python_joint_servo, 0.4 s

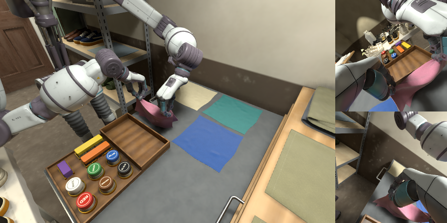R joints 16 23 -49 128 35 -79 -18, 323 92 138, 0 -2 -100, 20 98 -2, 0, tips 23 66 148, 30 81 153, 6 65 152. L joints 45 41 -57 104 82 -69 -57, 515 68 140, 2 -1 -100, 21 98 -1, 0, tips 22 -48 152, 31 -65 155, 6 -63 154. Torso joints 563. Base. Camera 804 -412 606, -39 66 -64, 87 50 -2
right.servo_j([0.285, 0.406, -0.855, 2.229, 0.602, -1.377, -0.307])
right.gripper.move(0.000)
right.move_thumb(0.023, 0.066, 0.148)
right.move_index(0.030, 0.081, 0.153)
right.move_middle(0.006, 0.065, 0.152)
left.servo_j([0.790, 0.716, -0.996, 1.813, 1.435, -1.196, -0.994])
left.gripper.move(0.000)
left.move_thumb(0.022, -0.048, 0.152)
left.move_index(0.031, -0.065, 0.155)
left.move_middle(0.006, -0.063, 0.154)
torso.move(0.563)
base.move(0.000, 0.000, 0.000)

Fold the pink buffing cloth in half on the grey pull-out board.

right.servo_j([0.293, 0.349, -0.895, 2.144, 0.557, -1.338, -0.318])
right.move_thumb(0.023, 0.071, 0.145)
right.move_index(0.030, 0.075, 0.151)
right.move_middle(0.006, 0.063, 0.151)
left.servo_j([0.761, 0.747, -0.984, 1.764, 1.463, -1.178, -1.081])
left.move_thumb(0.024, -0.071, 0.143)
left.move_index(0.029, -0.047, 0.147)
left.move_middle(0.007, -0.055, 0.150)
